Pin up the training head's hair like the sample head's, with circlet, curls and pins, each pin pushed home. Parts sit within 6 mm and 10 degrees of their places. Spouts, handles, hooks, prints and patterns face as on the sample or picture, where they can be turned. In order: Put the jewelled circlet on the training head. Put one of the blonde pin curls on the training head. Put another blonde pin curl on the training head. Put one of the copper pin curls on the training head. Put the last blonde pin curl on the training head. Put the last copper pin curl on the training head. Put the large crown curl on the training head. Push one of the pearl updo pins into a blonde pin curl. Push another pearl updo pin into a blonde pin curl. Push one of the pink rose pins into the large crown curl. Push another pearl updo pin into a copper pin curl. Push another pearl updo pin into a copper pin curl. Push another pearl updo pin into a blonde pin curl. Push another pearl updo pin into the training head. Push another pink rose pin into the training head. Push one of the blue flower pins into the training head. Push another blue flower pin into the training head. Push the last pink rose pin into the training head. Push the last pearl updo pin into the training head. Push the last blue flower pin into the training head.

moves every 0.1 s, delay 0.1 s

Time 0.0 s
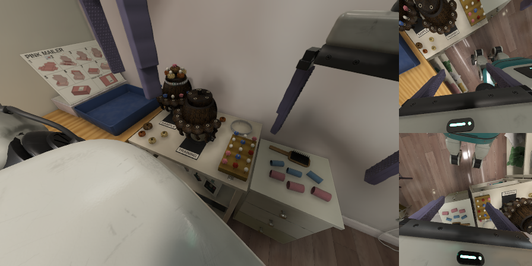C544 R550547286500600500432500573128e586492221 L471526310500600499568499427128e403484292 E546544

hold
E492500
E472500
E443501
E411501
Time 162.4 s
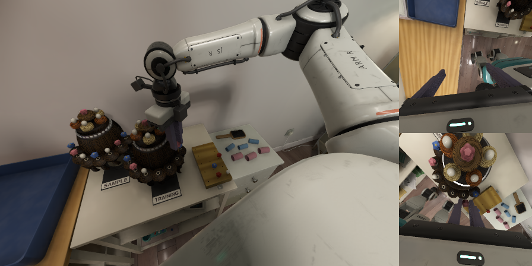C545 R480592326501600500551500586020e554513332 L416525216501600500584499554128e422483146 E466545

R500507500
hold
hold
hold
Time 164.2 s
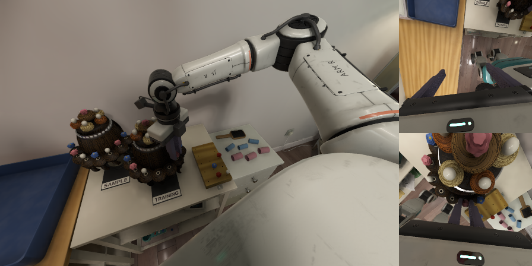C545 R479605325500600500550500586020e551519334 L416525217501600500584499554128e421483146 E466545

R501499500
Re499496499
hold
R499498500
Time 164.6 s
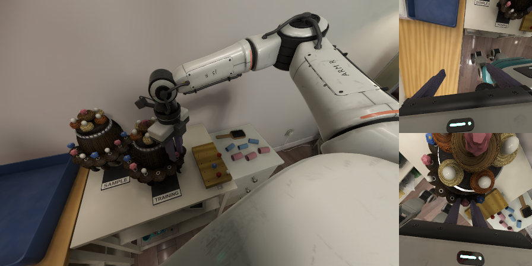C545 R480605325500600500550500586030e552518334 L416525216501600500584499554128e422483146 E466545

R499490500
R501481500500501500500
R509484500500502500500
R519492499500503500500
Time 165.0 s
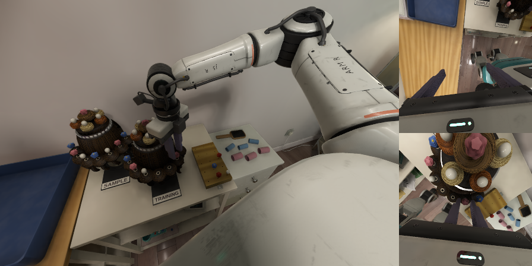C545 R480600325500600500551500586030e553516333 L416525216501600500584499554128e422483146 E466545

R528501499500505500500
R534508500499507500500
R538514500499507499500
R540519501500508499500
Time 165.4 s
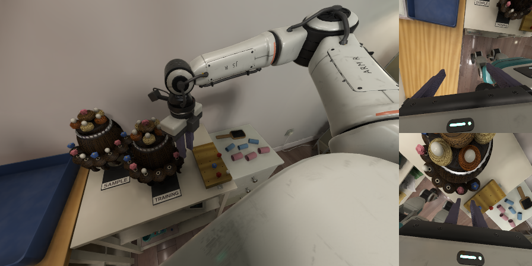C545 R491600324499600500557500582030e565517332 L416525216501600500584499554128e421483146 E466545

R542524501500509500500e539512492
R543527500500509500500
R542528501500509499500
R540529501500508499500
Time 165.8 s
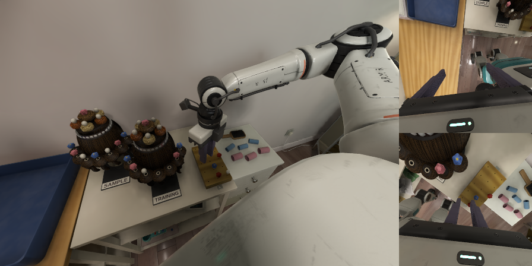C545 R510610324499600500568500574030e583523329 L416525216501600500584499554128e421483146 E466545

R537529501500508500500e536524483
R533528501500507500500e530524483
R527526501500506499500
R520523501500504499500
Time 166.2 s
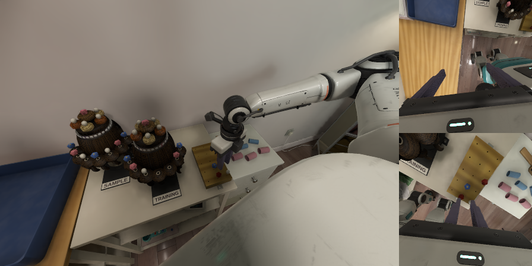C545 R526623324499600500576501565030e598533321 L416525216501600500584499554128e421483146 E466545

R511518501
R504513500500501500500
R500507500
hold
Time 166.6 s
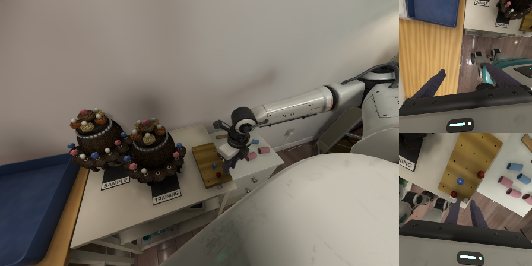C545 R532631325500600499579500562030e602536319 L416525216501600500584499554128e421483146 E466545

hold
R500499500
R500500500
R500506500
R500512500
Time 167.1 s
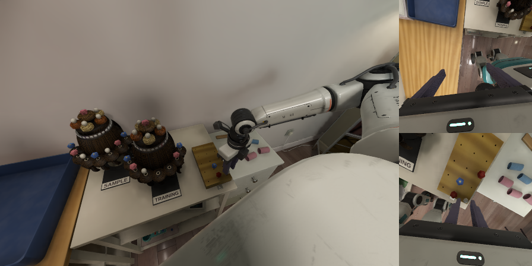C545 R532632325500600500579500561030e601536319 L416525216501600500584499554128e421483146 E466545

R500512500
R500509500
R500505500
hold
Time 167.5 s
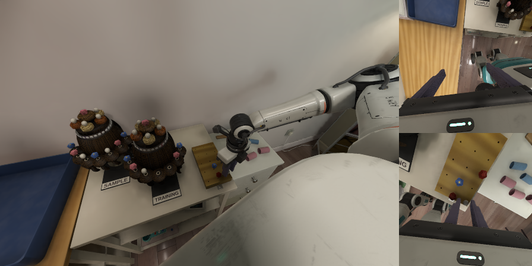C545 R532637325500600499579500561030e600537320 L416525216501600500584499554128e421483146 E466545

hold
R500500500501500500470
hold
hold
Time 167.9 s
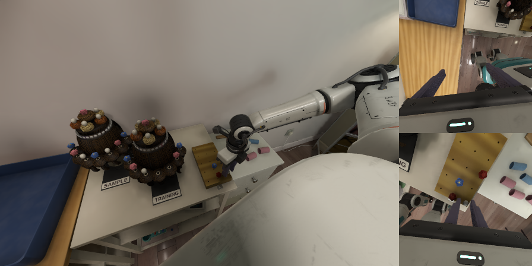C545 R532637325500600500579500561030e600537320 L416525216501600500584499554128e421483146 E466545

hold
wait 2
R500499500
R500493500
R500486500
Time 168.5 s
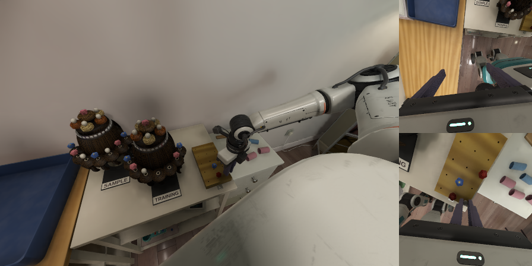C545 R532637325500600500579500561014e600537320 L416525216501600500584499554128e421483146 E466545

R500478500
R499471500
R493466499
R484464498
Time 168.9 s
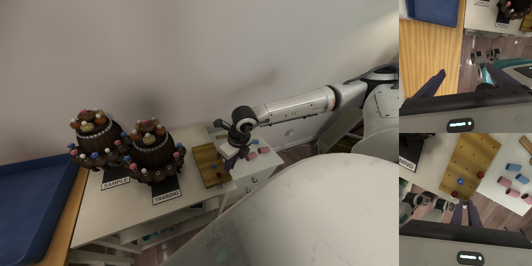C545 R532628325500600501579500561014e603536318 L416525216501600500584499554128e421483146 E466545

R474465495499500499500
R467466493
R462468493
R458471492
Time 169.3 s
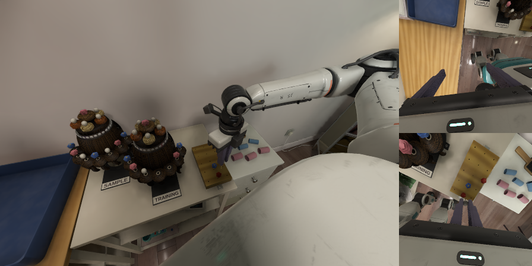C545 R521612323501600500579499561014e595530323 L416525216501600500584499554128e422483146 E466545

R456474492
R455477491e453480513
R453479492
R452481492
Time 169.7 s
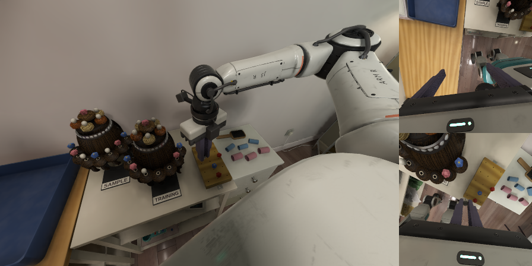C545 R502600319501600500579499561014e575522331 L416525216501600500584499554128e422483146 E466545

R454484492
R457488494
R464494496
R472500497
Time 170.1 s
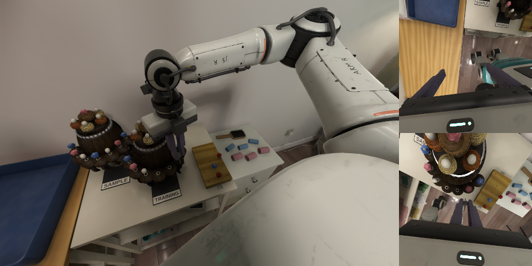C545 R481592316501600500579499561014e553517333 L416526216501600500584499554128e422483146 E466545

R484506498
R495510500
R500507500
R501502500
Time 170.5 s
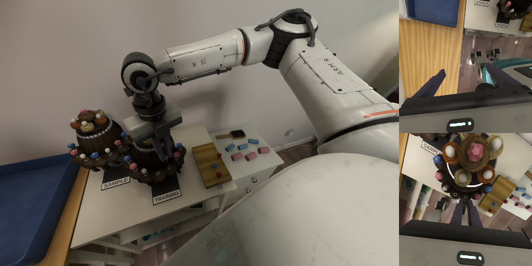C545 R473594316501600500579500561014e545517333 L416526216501600500584499554128e422483146 E466545

hold
hold
R500504501
R501508501e500500500
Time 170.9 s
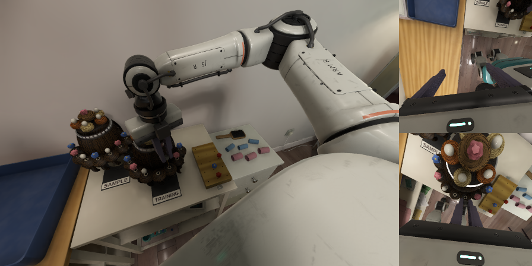C545 R473595316500600500579500561014e546518333 L416526216501600500584499554128e421483146 E466545

R501511500
R500512499
R500516499
R500518499
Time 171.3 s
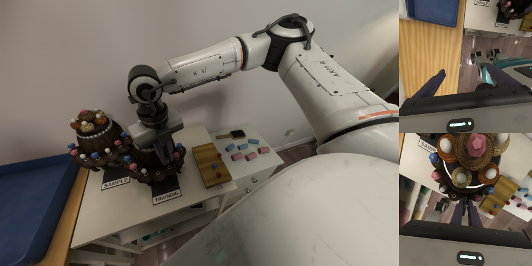C545 R473600316500600500579500561014e545519334 L416526216501600500584499554128e421483146 E466545

R500517499
R500514499
R500509499
hold
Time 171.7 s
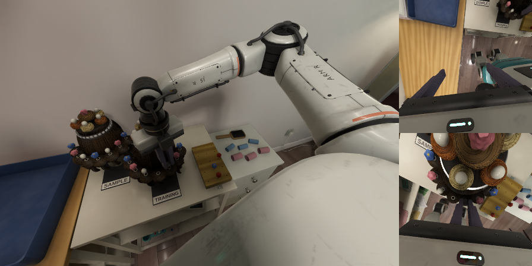C545 R473605316500600500579500561014e544522334 L416526217501600500584499554128e421483146 E466545

hold
R501503500
R501500500499500500516
R500499500
hold
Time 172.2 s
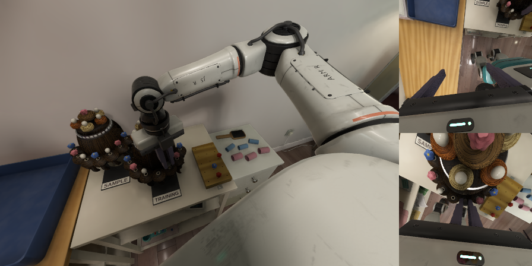C545 R473605315500600500579500561014e544522334 L416526216501600500584499554128e421483146 E466545

hold
hold
hold
R500498500
R500490500
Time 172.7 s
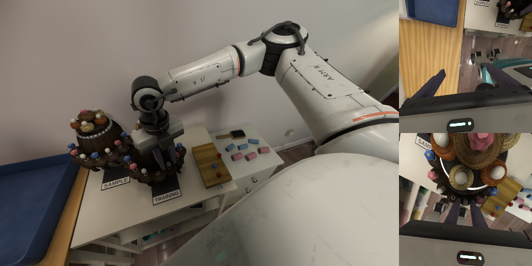C545 R473605315500600500579500561030e544522334 L416525216501600500584499554128e421483146 E466545

R503482500
R513483502500502500500
R525490505500504500500
R535500509500506500500
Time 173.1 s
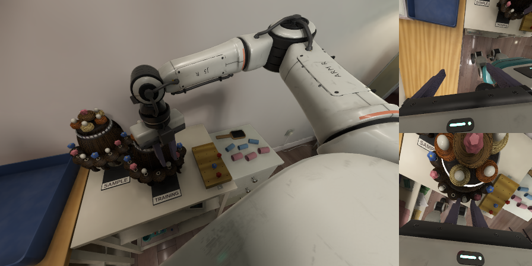C545 R476599316500600500580500560030e548519334 L416526216501600500584499554128e422483146 E466545

R540510511500508500500
R541519513500509500500e544510498
R541526515500509500500e541512495
R538530516500509499500
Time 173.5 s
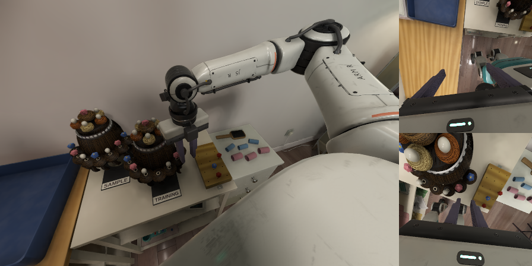C545 R493602320499600500586501551030e566522333 L416526216501600500584499554128e421483146 E466545

R535533517500509499500
R533536518500509499500
R530537517500508500500
R525534515500507500500
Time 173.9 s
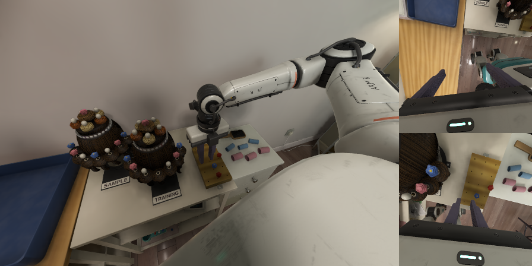C545 R509617327500600499592500538030e581529330 L416525216501600500584499554128e421483146 E466545

R519529512501505500500
R511522506
R503514502
R500507500e495498502
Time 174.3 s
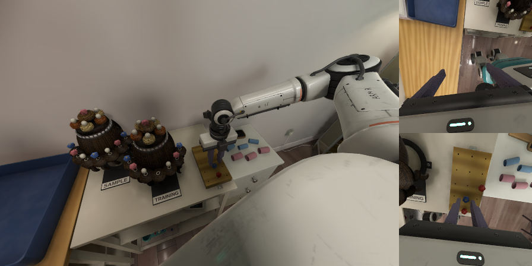C545 R518630332500600500595500531030e588535328 L416525216501600500584499554128e421483146 E466545

Re498496501
R499499500500501500500
hold
R500500500500500500500
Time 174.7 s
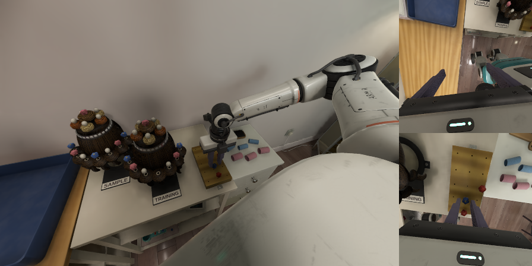C545 R518632332500600500595500531030e587535328 L416526216501600500584499554128e421483146 E466545

R500501500
R500507500
R500512500
R500513500
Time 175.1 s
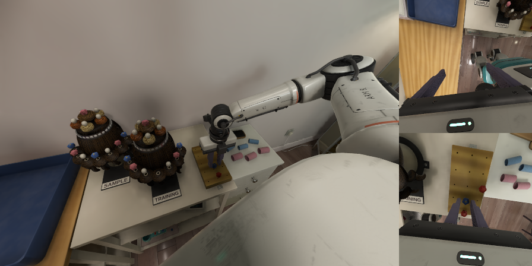C545 R518634332500600500595500531030e586535329 L416525216501600500584499554128e421483146 E466545

R500509501
R500505500
hold
hold
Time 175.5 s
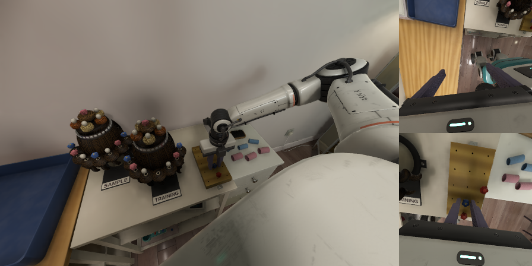C545 R518637332500600500595500531030e585537329 L416525216501600500584499554128e421483146 E466545

R500500500500500500470
hold
hold
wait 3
R500498500
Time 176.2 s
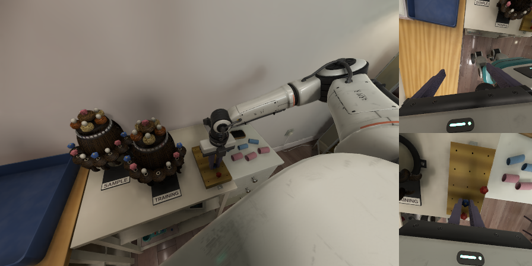C545 R518638332500600500595500531020e585537329 L416525216501600500584499554128e421483146 E466545

R500493500
R500486500
R500478500
R499471499
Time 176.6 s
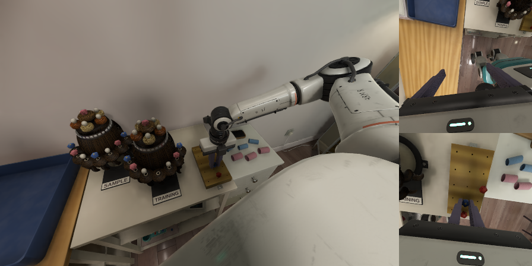C545 R518634332500600500595500531020e586536329 L416525216501600500584499554128e421483146 E466545

R491467492
R483466485
R476465479499500499500e480484508
R471466475e473479509
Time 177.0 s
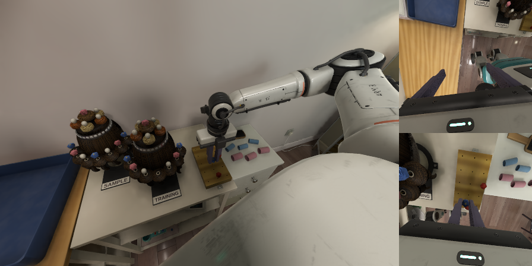C545 R514620329500600500595500531020e586531328 L416525216501600500584499554128e421483146 E466545

R468468474498500500500
R466471474
R464473475
R462475476499500500500
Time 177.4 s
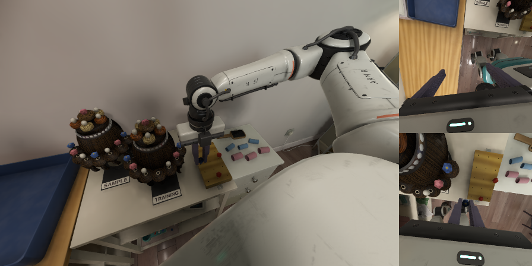C545 R500605318500600499595500531020e572523332 L416525216501600500584499554128e422483146 E466545

R459476479
R456479482
R456484489e456487495
R459489496501500501500
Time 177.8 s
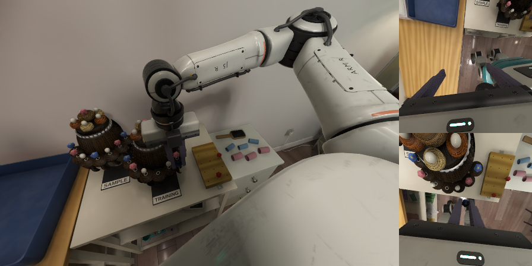C545 R481594309501600498595500530020e551516333 L416525216501600500584499554128e422483146 E466545

R465495504
R472501508502500501500
R485507506
R496510503
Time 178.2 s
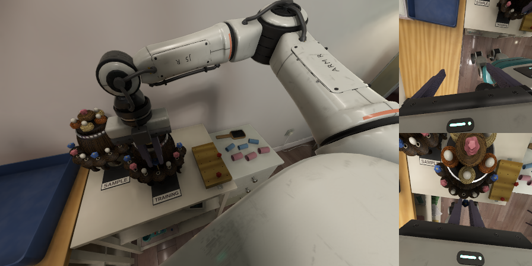C545 R465592309501600499595499530020e536514331 L416525216501600500584499554128e422483146 E466545

R500506501
R500502500
hold
hold
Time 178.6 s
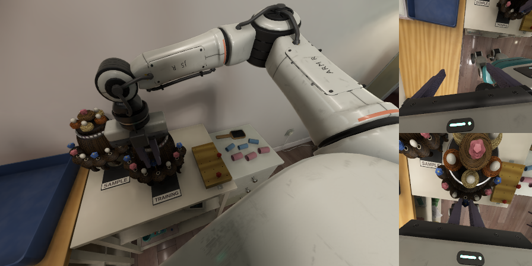C545 R464595310500600500595500530020e535515331 L416525216501600500584499554128e422483146 E466545

R501504500
R501508500
R500511499
R500513499
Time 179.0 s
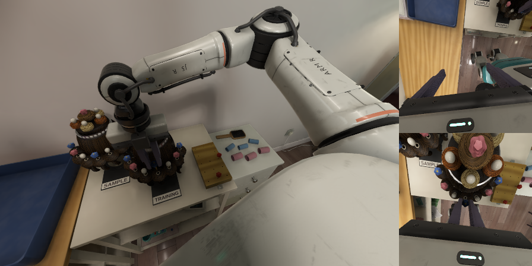C545 R464597310500600500595500530020e535516331 L416525216501600500584499554128e421483146 E466545

R500515499
R500517499
R500516499
R500514499
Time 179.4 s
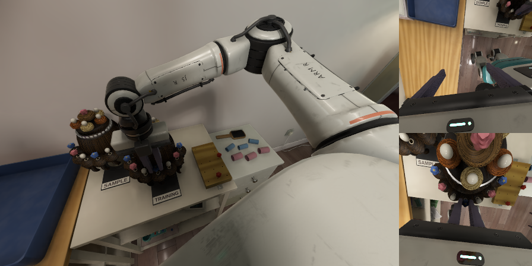C545 R464603310500600501595500530020e534519332 L416525216501600500584499554128e421483146 E466545

R500509499
hold
hold
R500502499
R500500499499500500510
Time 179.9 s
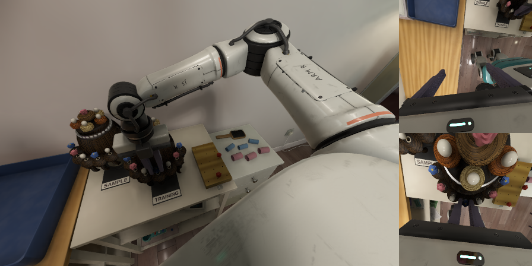C545 R464605310500600501595500530020e534520332 L416525217501600500584499554128e421483146 E466545

R500499499
hold
hold
hold
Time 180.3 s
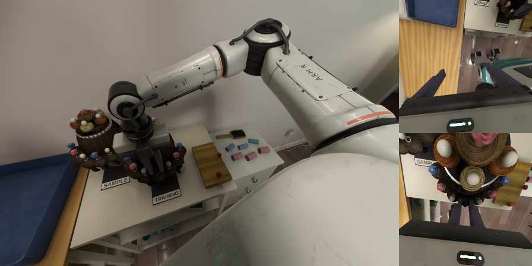C545 R464605309500600500595500530030e534520332 L416525216501600500584499554128e422483146 E466545

hold
R500498501
R500490500
R502481501
